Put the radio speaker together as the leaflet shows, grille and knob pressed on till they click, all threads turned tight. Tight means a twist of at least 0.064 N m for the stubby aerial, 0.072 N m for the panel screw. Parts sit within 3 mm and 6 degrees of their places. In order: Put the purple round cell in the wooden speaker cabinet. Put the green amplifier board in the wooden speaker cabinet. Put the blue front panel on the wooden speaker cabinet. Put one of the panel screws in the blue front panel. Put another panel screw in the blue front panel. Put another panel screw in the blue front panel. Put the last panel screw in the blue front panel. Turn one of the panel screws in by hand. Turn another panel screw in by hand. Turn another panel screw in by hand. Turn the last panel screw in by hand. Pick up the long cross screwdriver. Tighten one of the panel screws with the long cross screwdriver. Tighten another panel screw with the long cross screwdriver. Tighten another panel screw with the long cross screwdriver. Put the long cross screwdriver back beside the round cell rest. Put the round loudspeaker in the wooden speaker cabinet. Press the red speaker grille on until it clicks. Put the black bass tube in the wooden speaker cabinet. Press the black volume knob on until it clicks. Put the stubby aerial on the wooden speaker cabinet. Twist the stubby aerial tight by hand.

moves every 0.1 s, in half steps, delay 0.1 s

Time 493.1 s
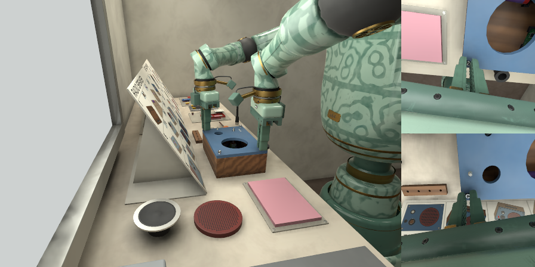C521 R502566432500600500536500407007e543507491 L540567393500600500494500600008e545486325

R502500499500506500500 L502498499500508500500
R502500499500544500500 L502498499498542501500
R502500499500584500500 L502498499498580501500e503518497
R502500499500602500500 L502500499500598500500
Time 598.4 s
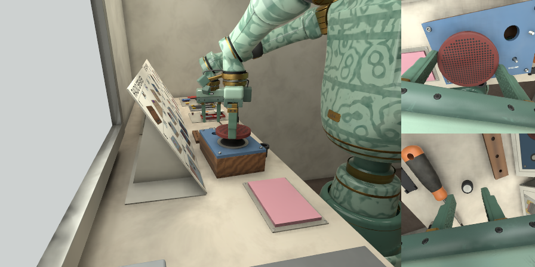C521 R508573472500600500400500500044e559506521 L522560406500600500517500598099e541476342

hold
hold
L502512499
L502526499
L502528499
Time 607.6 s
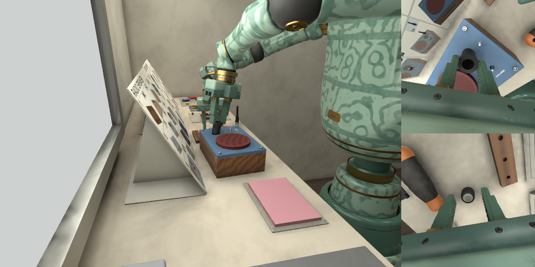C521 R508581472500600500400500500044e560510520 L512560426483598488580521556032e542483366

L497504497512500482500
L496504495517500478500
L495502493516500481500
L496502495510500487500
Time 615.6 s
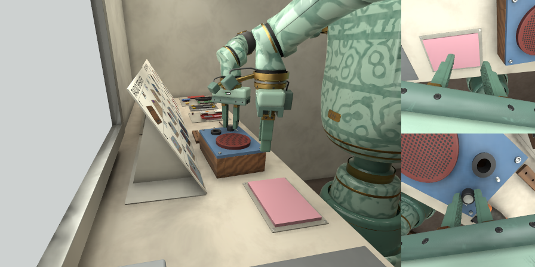C521 R521564430500600500413500550034e544501498 L535554370500600500518500598046e556472306

R500504500
hold
R503484501500502500500
R502460504500504500500
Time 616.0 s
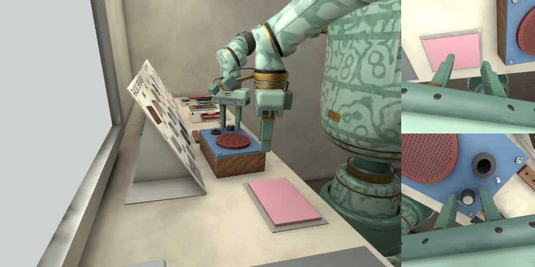C521 R521564430500600500413500550038e543501498 L534554370500600500518500598046e556472306

R505450524500512500500
R515456557500520500500
R520470585502524499500
R523480597502522499500
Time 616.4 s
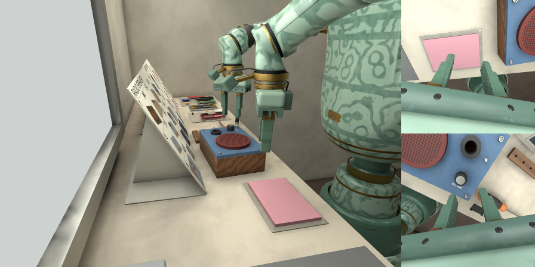C521 R523555438500600500419500559038e545495505 L534554370500600500518499598046e556472306

R523486599500518500500
R524490600499516498500
R525494602501516497500
R524498600502518499500
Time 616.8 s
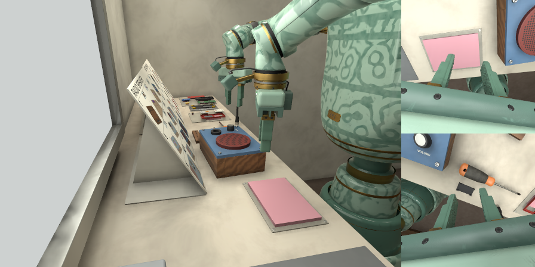C521 R528552460500600500428500570038e556491523 L534554370500600500518499598046e556472306

R524500600502518499500
R524500600502518499500
R525504596500518500500
R521508589500522500500
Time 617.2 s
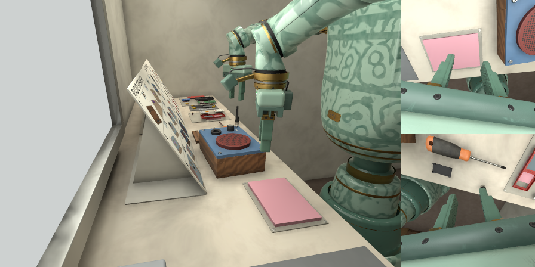C521 R534552481500600500438500579038e573488538 L534554370500600500518499598046e556472306

R517518567502520499500
R508528536502516499500
R504528514502510499500
R502514504
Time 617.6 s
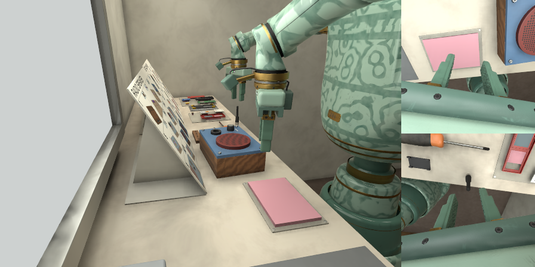C521 R537558493500600500450500587038e585488545 L534554370500600500518500598046e556472306

hold
hold
R501522497
R501548497498500501500
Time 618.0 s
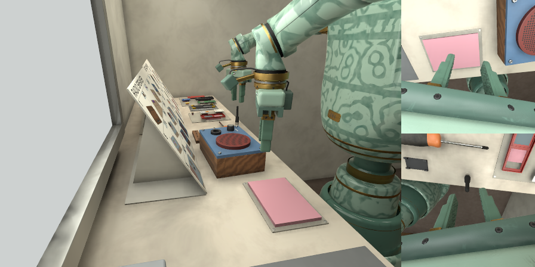C521 R537558493500600501450499587038e585488545 L535554370500600500518500598046e556472306

R499564498
R500566500
R502562499500500500500
R502554499
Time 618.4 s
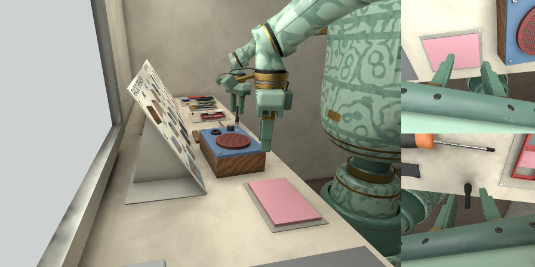C521 R537574493500600500450500587038e583494543 L534554370500600500518500598046e556472306

R500540500
R500526500
R502514499
hold
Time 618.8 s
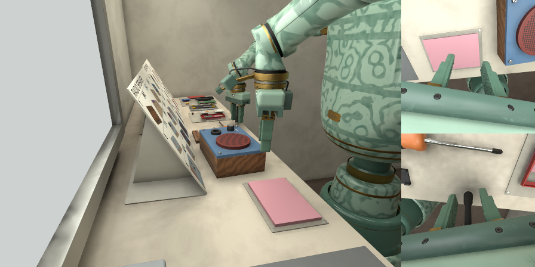C521 R537581493500600500450500587038e582497542 L534554370500600500518500598046e556472306

hold
hold
R500498500500500500462
hold
hold
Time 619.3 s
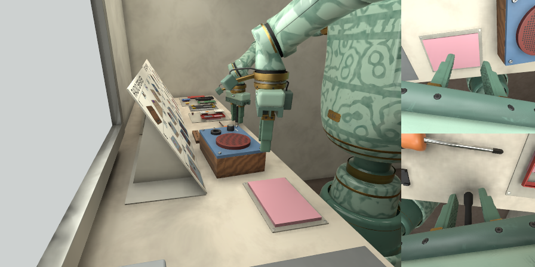C521 R537581493500600500450500587020e582497542 L534554370500600500518500598046e556472306

hold
R499482498
R496452491
R489430474
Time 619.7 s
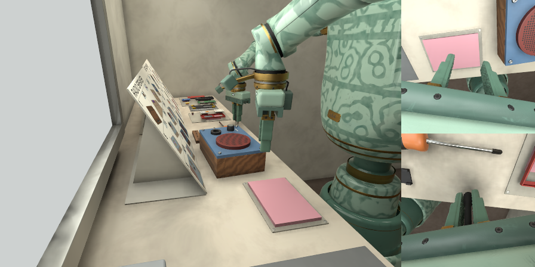C521 R536578493500600500450500587014e582496542 L534554370500600500518500598046e556472306

R477426449
R468434429
R461446417
R460456413
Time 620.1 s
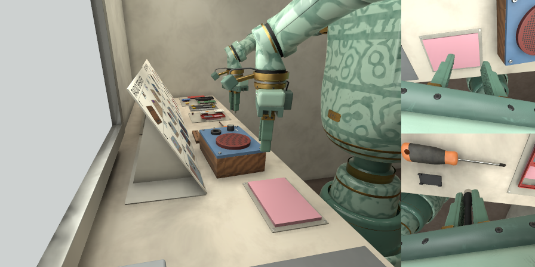C521 R531563481500600500450500587014e575493539 L534554370500600500518500598046e556472306

R458460409
R457466407
R457470405
R457474405
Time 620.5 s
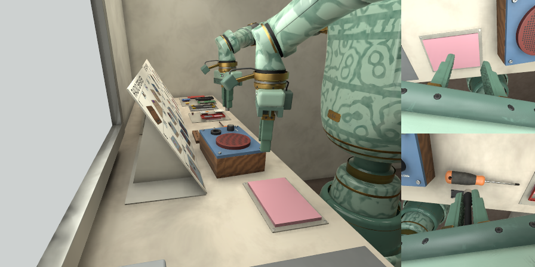C521 R521555461501600500450500587014e558492525 L534554370500600500518500598046e556472306

R457478405
R459482407
R461488410
R469504431
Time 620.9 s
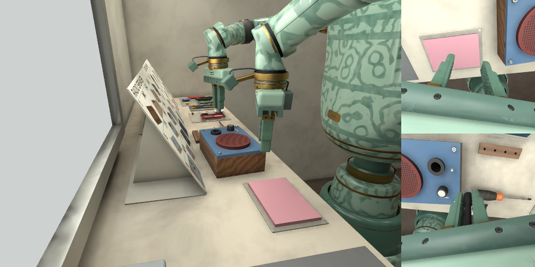C521 R511550440501600500450500587014e545490507 L534554370500600500518500598046e556472306

R482524462
R495528487
R499516498
hold
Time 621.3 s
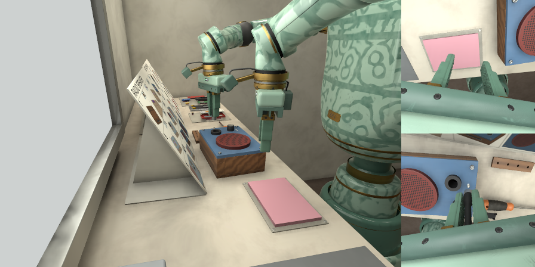C521 R508555433500600500450500587014e541493497 L534554370500600500518500598046e556472306

hold
hold
R501520502
R501538502
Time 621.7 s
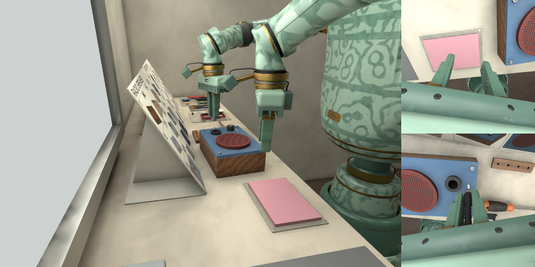C521 R508555432500600500450500587014e541493496 L534554370500600500518500598046e556472306

R502538499
R502526499501508502500
R501514502501546502500
R501510502500586500500
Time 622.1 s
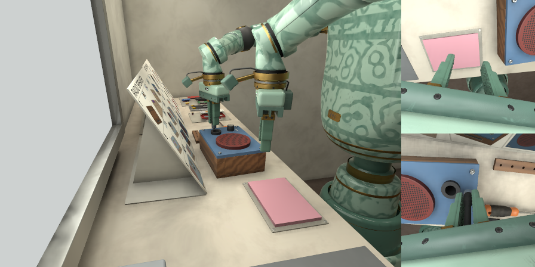C521 R508562433500600500463500593014e542497496 L535554370500600500518500598046e556472306

R500502500500606500500
R500502500500610500500
R500502500500610500500
R500502500502610499500
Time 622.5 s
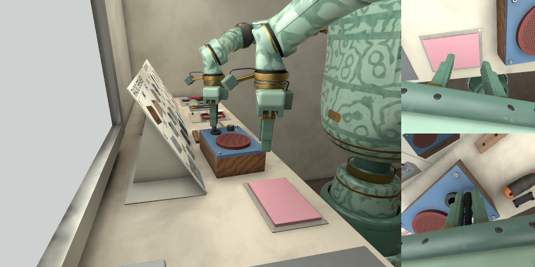C521 R508562433500600500532500595014e541494496 L535554370500600500518500598046e556472306

R499504498501610497500
R499504498500602500500
R499502498500564500500
R499502498500524500500
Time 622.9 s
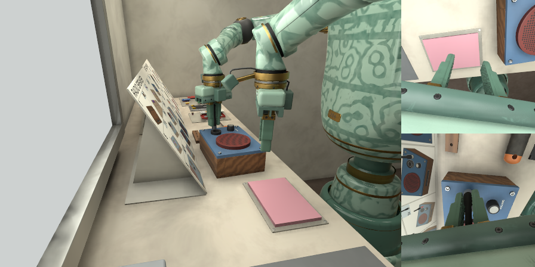C521 R508562433500600500589500545014e540489495 L535554370500600500518500598046e556472306

hold
hold
R499502498500500500510
hold
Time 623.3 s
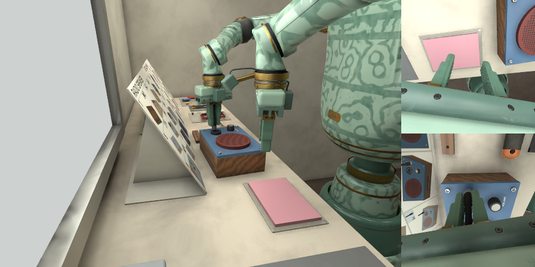C521 R508562433500600500590500543014e540489495 L535554370500600500518500598046e556472306

hold
hold
R503498501500492500500
R501498502500454500500
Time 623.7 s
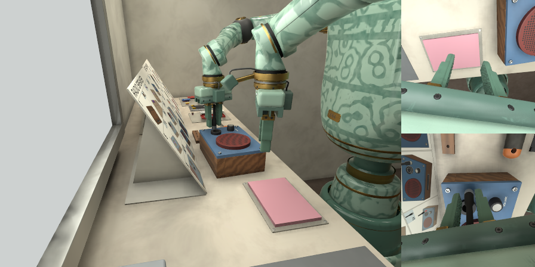C521 R508563432500600500590500544024e540489495 L535554370500600500518500598046e556472306

R500500500500412500500
R500500500498394501500
R502498499498390501500
R501498502500390500500
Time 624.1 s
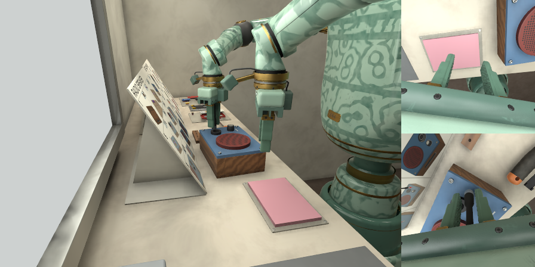C521 R508563433500600500546500589024e541492495 L534554370500600500518500598046e556472306

R500500500500390500500
R500500500498390501500
R502498499498390501500
R503498501500390500500
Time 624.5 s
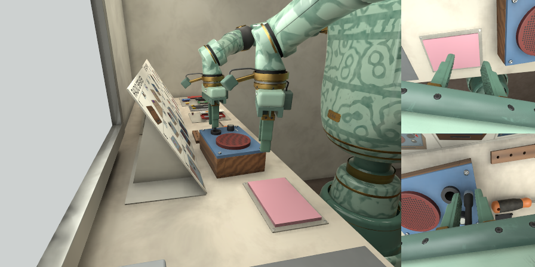C521 R508563433500600500456500590024e542497496 L534554370500600500518500598046e556472306

R500500500500390500500
R500500500500390500500
R500500500499390503500
R500498500499390503500
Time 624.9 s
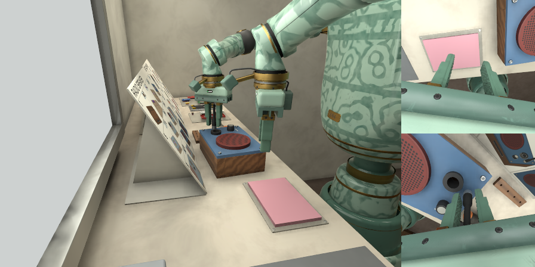C521 R508563433500600500404500528024e543501496 L534554370500600500518500598046e556472306

R503498501500390500500
R502498499500390500500
R500500500500390500500
R500498500498390501500
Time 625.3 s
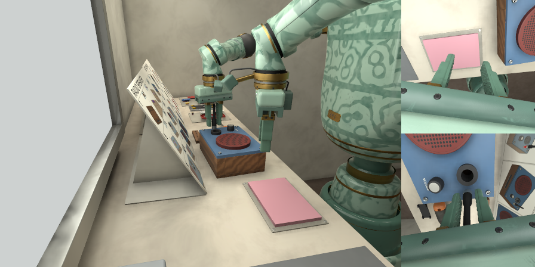C521 R508563433500600500414500448024e544504495 L534554370500600500518500598046e556472306

R502500499498390501500
R500498500501390502500
R500500500501390502500
R502500499498390501500
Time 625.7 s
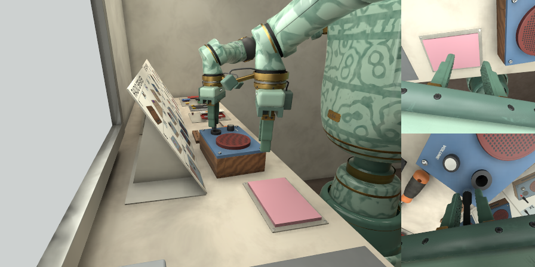C521 R508562433500600500470500404024e544507495 L534554370500600500518500598046e556472306

R502498499498390501500
R501498502500390500500
R500498500500398500500e507520495
R502500499500436500500
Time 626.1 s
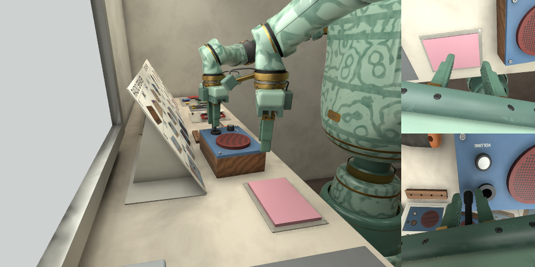C521 R508562433500600500550500413024e545510495 L534554370500600500518500598046e556472306

R502500499500476500500
hold
hold
R501500502500502500476
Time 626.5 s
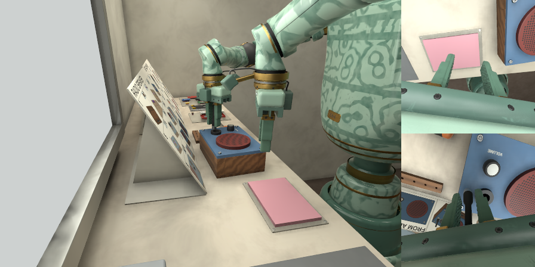C521 R508563433500600500566500425024e546512494 L534554370500600500518500598046e556472306

hold
hold
hold
R501498502500508500500
R501498502501546502500
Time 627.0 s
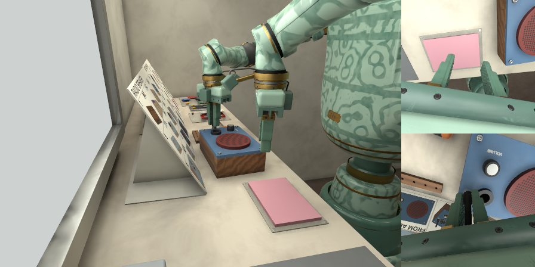C521 R508563432500600500565500424014e546512494 L534554370500600500518500598046e556472306

R501500502501588502500
R501500502502606499500
R500500500502610499500
R502500499502610499500
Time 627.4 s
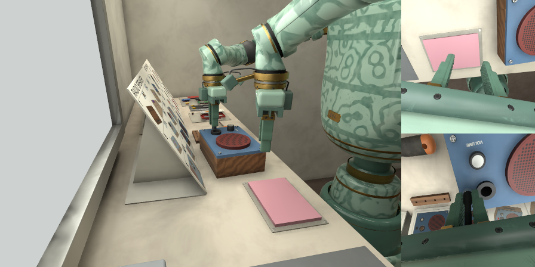C521 R508563433500600500517500401014e545510495 L535554370500600500518500598046e556472306

R502500499502610499500
R502500499502610499500
R502500499502610499500
R502500499502610499500
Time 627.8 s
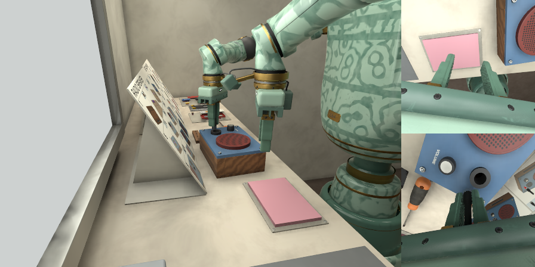C521 R508563433499600500438500421014e544506496 L535554370500600500518500598046e556472306

R501500497501610497500
R501500497499610498500e497490497
R501500497500610500500
R500500496500610500500
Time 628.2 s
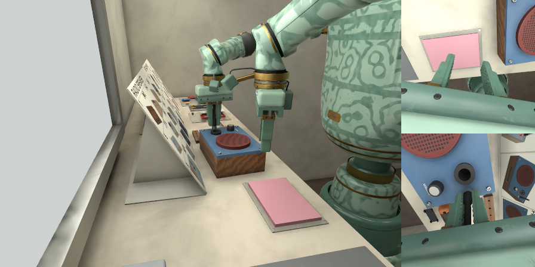C521 R508563433500600500400500503014e543501496 L535554370500600500518500598046e556472306

R498500496499610498500
R498500496500610500500
R498500496500612500500
R498500496500612500500
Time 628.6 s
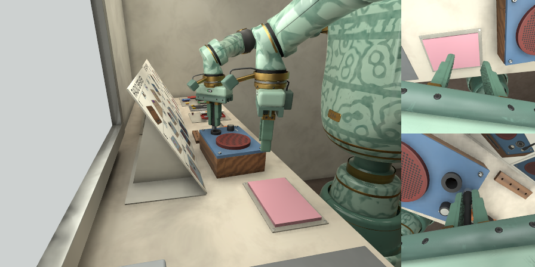C521 R508563433500600500434500576014e542498496 L535554370500600500518500598046e556472306

R497500499500610500500
R497500499500610500500
R497500499502610499500
R497500499502610499500
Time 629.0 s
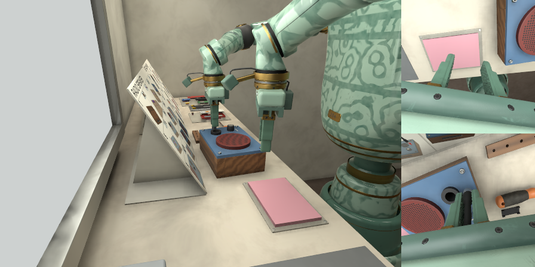C521 R508563433500600500502500600014e541495496 L535554370500600500518500598046e556472306

R498500501503610501500
R498500501503610501500
R498500501503602501500
R499500503502564499500
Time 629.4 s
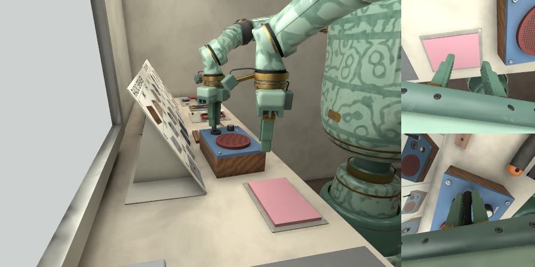C521 R508563432500600499581500559014e540489495 L535554370500600500518500598046e556472306

R499500503502524499500
hold
hold
R499500503502498499510
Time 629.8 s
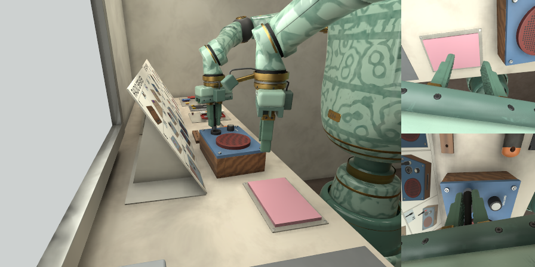C521 R508563432500600499591500542014e540489495 L535554370500600500518500598046e556472306

hold
hold
hold
R502500499500492500500
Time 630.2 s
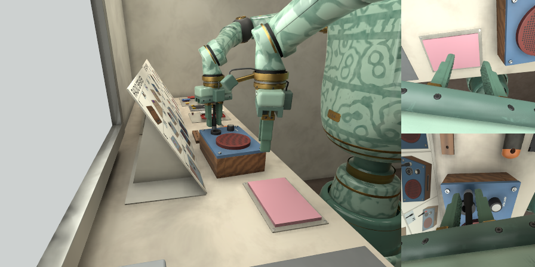C521 R508563433500600500591500542024e540489495 L534554370500600500518500598046e556472306

R502500499498454501500
R500498500498412501500
R500498500500394500500
R501500502500390500500
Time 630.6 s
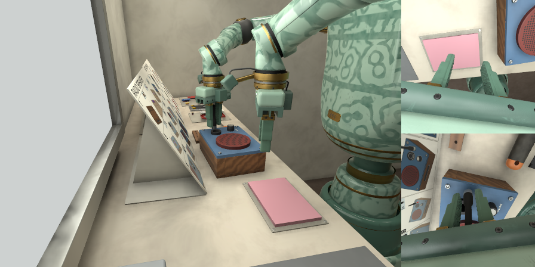C521 R508563433500600500564500577024e540491495 L534554370500600500518500598046e556472306

R500498500498390501500
R502500499498390501500
R501500502498390501500
R501500502500390500500
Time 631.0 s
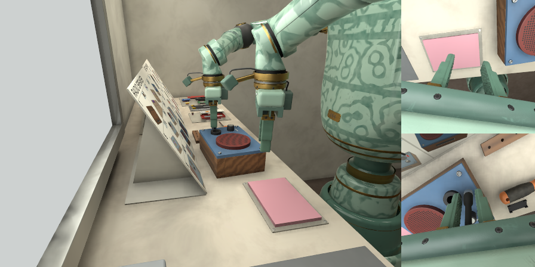C521 R508563433500600500497500600024e541495496 L534554370500600500518500598046e556472306

R500498500501390502500
R502498499498390501500
R502498499498390501500
R500500500500390500500
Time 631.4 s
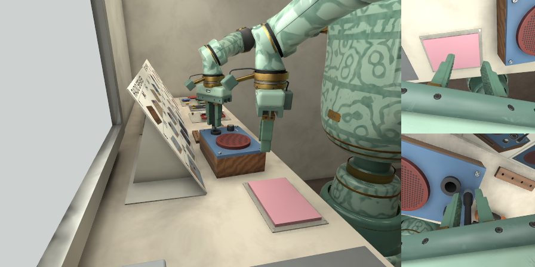C521 R508563433500600500424500565024e542498496 L534554370500600500518500598046e556472306

R500500500501390502500
R502500499498390501500
R500498500498390501500
R501498502500390500500
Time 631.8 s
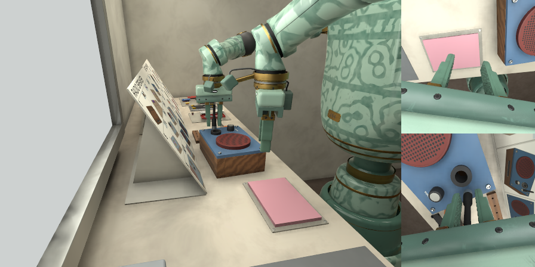C521 R508563433500600500401500488024e543502496 L534554370500600500518500598046e556472306

R502500499501390502500
R502500499498390501500e507524497
R500498500498390501500
R501500502500390500500
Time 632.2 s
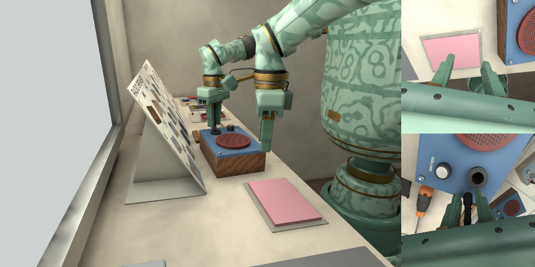C521 R508563433500600500442500418024e544506495 L534554370500600500518500598046e556472306

R502500499501390502500
R502500499498390501500
R500498500498390501500
R500498500500396500500
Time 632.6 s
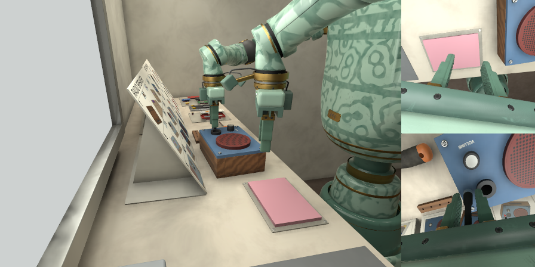C521 R508563433500600500521500402024e546510495 L534554370500600500518500598046e556472306

R502498499500436500500
R502500499500478500500
hold
hold
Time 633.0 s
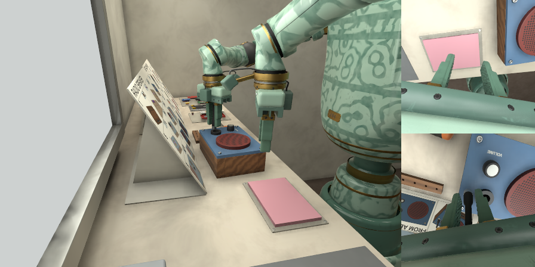C521 R508563433500600500565500424024e546511494 L534554370500600500518500598046e556472306

R500498500500500500476
hold
hold
hold
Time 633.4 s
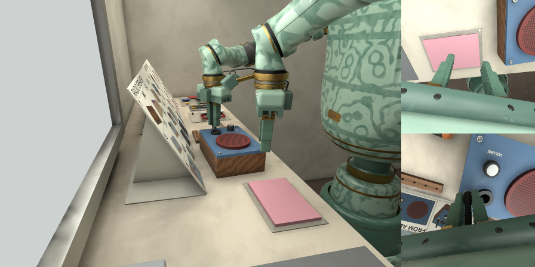C521 R508563433500600500565500424014e546511494 L534554370500600500518500598046e556472306

R501500502501508502500
R501500502501546502500
R501500502500588500500
R501500502500606500500
